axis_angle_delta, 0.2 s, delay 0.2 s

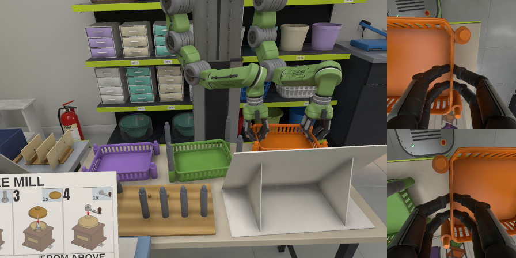R 425 92 86, 2 12 -99, 10 99 12, 0, tips 18 -4 146, 18 8 146, -18 7 146, -18 -5 145. L 447 312 87, 0 0 -100, 10 99 0, 0, tips 18 4 146, 18 -8 146, -18 -8 146, -18 4 145. Base. Camera 1258 -190 613, -87 3 -50, 5 100 -3

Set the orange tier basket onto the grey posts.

right position: -3.5 0.6 4.9; rotation: -0.04 0.09 -0.99 9.1; thumb: 0.0 2.8 -2.0; index: 0.0 -4.0 -3.0; middle: 0.0 -4.0 -3.0; ring: 0.0 3.7 -2.8
left position: 0.1 0.1 4.9; rotation: 0.00 0.02 -1.00 9.3; gripper: 0.0; thumb: 0.0 -2.8 -2.0; index: 0.0 4.0 -2.9; middle: 0.0 3.9 -2.9; ring: 0.0 -3.6 -2.7
base: 0.0 0.0 0.0
